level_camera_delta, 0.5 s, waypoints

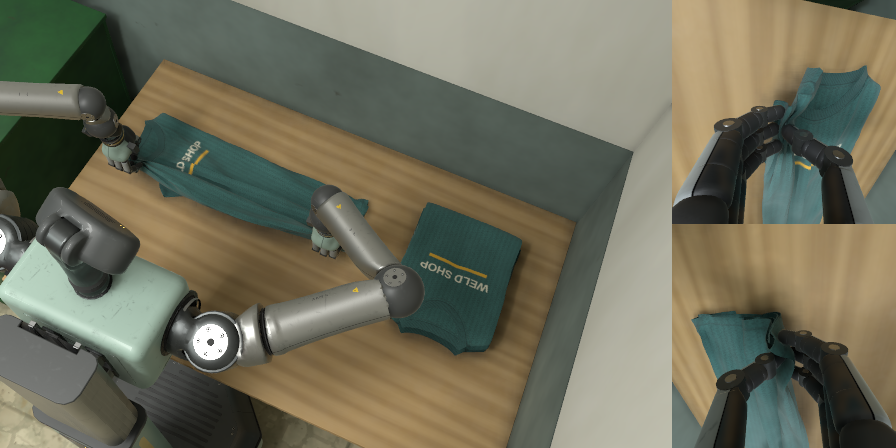R 82 1602 790, 10 97 20, -40 22 -89, 1, tips 0 -7 143, 23 3 144, 0 12 147, -23 5 145. L -448 1590 1015, 9 98 20, 40 -22 89, 1, tips 0 6 142, 23 -8 145, 0 -13 146, -23 -8 144. Base. Camera 1671, 5 88 46, 100 -6 0

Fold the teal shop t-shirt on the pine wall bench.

R490520475499500501499t500508496i500500500m500490497r500497499 L490525475498501501499t500495498i500501499m500507497r500501500 B500500500
